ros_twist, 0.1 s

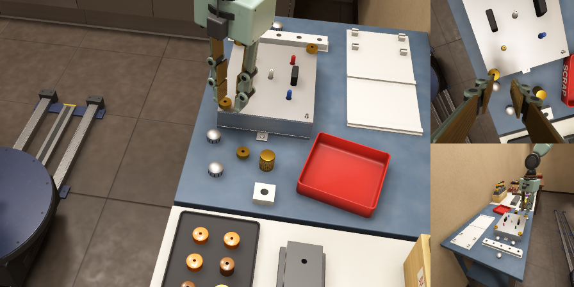R 830 -68 108, 0 0 -100, 90 -44 0, 38. Camera 916 -806 782, -10 66 -74, 99 17 1

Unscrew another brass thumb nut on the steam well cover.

twist: {linear: {x: -0.036, y: 0.056, z: -0.025}, angular: {x: -0.02, y: 0.00, z: -1.46}}
gripper: {position: 0.038}
